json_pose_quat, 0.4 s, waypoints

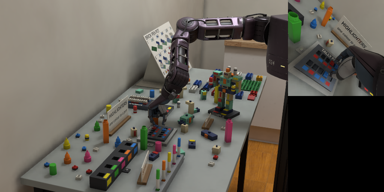R 547 -153 830, -10 10 -99, 70 -70 -14, 15, tips 13 20 104, 13 59 105, 5 36 62, -8 34 55, -18 33 50. Base. Camera 1263 1247 1519, -40 -85 -35, -91 42 1
{"arm": {"position": [0.547, -0.153, 0.830], "rotation": [0.064, -0.922, -0.382, 0.026], "gripper": 0.015, "thumb": [0.013, 0.020, 0.104], "index": [0.013, 0.059, 0.105], "middle": [0.005, 0.036, 0.062], "ring": [-0.008, 0.034, 0.055], "little": [-0.018, 0.033, 0.050]}, "base": [0.000, 0.000, 0.000]}

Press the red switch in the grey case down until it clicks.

{"arm": {"position": [0.546, -0.153, 0.811], "thumb": [0.013, 0.019, 0.105], "index": [0.012, 0.058, 0.105], "little": [-0.018, 0.033, 0.049]}}
